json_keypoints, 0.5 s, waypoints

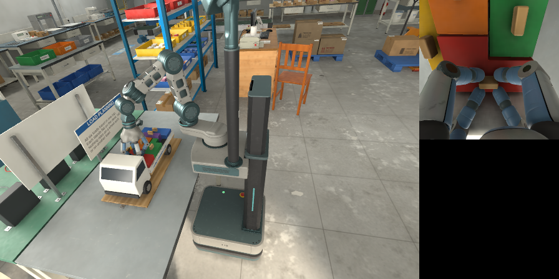R 424 218 155, 0 14 -99, -73 68 9, 26, tips 0 -23 156, 24 0 156, 0 22 156, -23 0 156. Base. Camera -178 913 848, 23 -76 -61, -97 -23 -8
{"arm": {"points": [423.1, 200.9, 273.8, 440.3, 202.0, 152.8, 406.7, 233.5, 157.2], "thumb": [0.0, -23.3, 155.5], "index": [23.7, 0.0, 155.8], "middle": [0.0, 22.0, 156.2], "ring": [-22.9, 0.0, 156.0]}, "base": [0.0, 0.0, 0.000]}

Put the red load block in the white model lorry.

{"arm": {"points": [418.9, 198.6, 321.5, 441.1, 195.1, 199.9, 397.7, 235.8, 205.4], "thumb": [0.0, -33.1, 157.3], "index": [33.2, 0.0, 157.5], "middle": [0.0, 33.1, 157.7], "ring": [-33.2, 0.0, 157.5]}, "base": [0.3, 0.0, -0.001]}
